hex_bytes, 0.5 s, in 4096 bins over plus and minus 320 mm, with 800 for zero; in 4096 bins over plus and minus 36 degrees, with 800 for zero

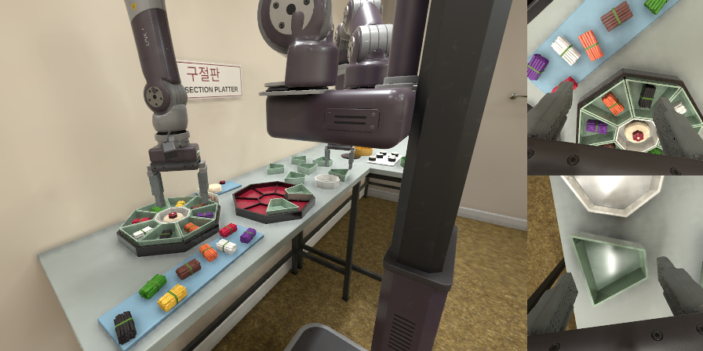R 319 311 1001, 0 100 1, -87 0 49, 91. L -196 222 499, 0 100 0, -100 0 -9, 91. Base. Camera 372, -1 33 94, 100 4 0

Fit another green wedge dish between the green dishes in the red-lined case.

7F37FA801800800800091800800800800800800090800800800
